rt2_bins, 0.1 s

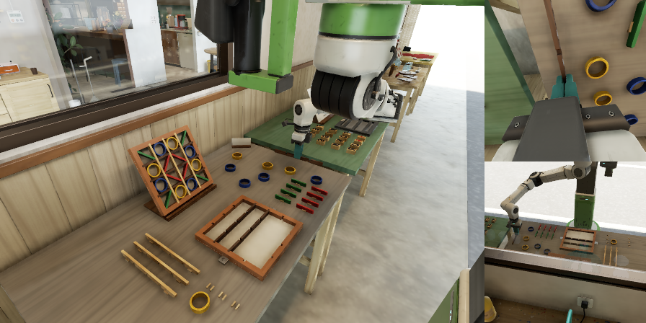R 596 -446 57, 0 0 -100, -8 100 0, 6. Base. Camera 175 571 650, 51 -70 -51, -80 -60 2

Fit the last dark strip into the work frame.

0 124 145 132 128 128 141 254 128 128 128
